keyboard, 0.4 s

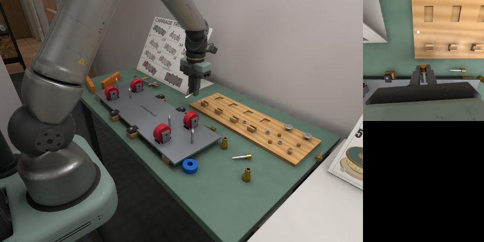R 51 369 769, -1 100 0, 70 0 -71, 14. Base. Camera 423, 1 55 84, 100 -1 0

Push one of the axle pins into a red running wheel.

> a11 r1 s16 k1 q16 j1 x6
